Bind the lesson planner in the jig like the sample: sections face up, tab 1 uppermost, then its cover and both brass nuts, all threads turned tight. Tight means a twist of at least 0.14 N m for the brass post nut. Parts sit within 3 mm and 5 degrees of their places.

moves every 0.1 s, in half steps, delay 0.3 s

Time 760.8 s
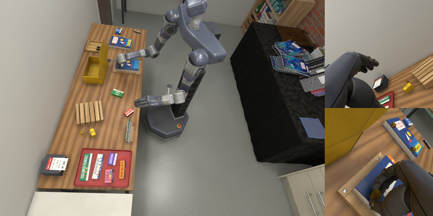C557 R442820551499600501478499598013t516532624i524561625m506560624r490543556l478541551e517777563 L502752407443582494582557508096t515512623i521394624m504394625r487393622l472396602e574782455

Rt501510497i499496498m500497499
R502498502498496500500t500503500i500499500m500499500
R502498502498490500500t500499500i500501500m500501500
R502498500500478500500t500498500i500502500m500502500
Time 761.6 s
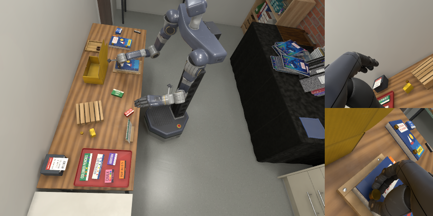C557 R442820551500600500468500595018t516530624i524563625m506562625r490543556l478541551e518778564 L502752408443582494582557508096t515512623i521394624m504394625r487393622l472396602e574782455

R503498496498404502500i500503500r500498507l501498506
R500500498500408502500r500500504
R500500500500412502500r500500504l500500503
R500500500498414502500r500500502l500500502
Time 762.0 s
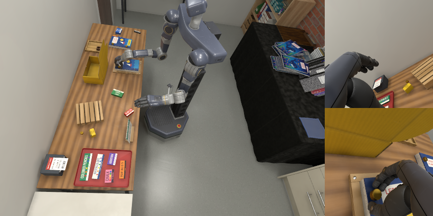C557 R442820551501600500417501556028t516525624i524568625m506568625r490542559l478541554e535782564 L502751408443582494582557508096t515512623i521394624m504394625r487393622l472396602e574782455

R502498500498414502500r500500502
R502498502500412502500
R502498502500406502500r500500501l501500501e459496543
R502498500498400502500r500499501
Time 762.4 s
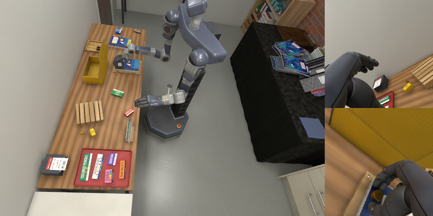C557 R442820551501600500400501493029t515525624i524569625m506569625r490541564l478540558e544782561 L502752408443582494582557508096t515512623i521394624m504394625r487393622l472396602e574782455

R502500502498396502500
R502500500498394500500r500499501
R502498500500396500500
R502498500500396500500
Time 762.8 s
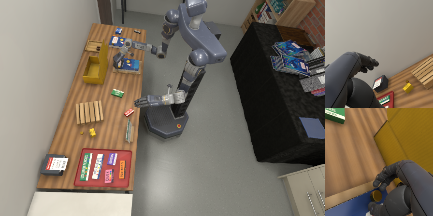C557 R442820551500600500429500430029t515525624i524569625m506569625r490541565l479539559e536781569 L502752408443582494582557508096t515512623i521394624m504394625r487393622l472396602e574782455

R502498500498396500500
R502498500498404500500
R502496500498440502500
hold
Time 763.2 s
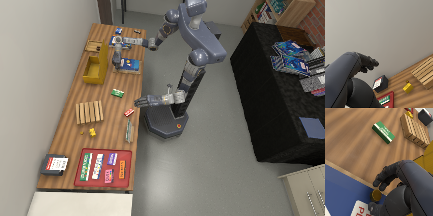C557 R442820551500600501500501400029t515525624i524569625m506569625r490540566l479539559e517773582 L502751408443582494582557508096t515512623i521394624m504394625r487393622l472396602e574782455

R504498501500498500500
hold
Rt500504500i500497500m500497500
R500500500t500505500i500490500m500491500
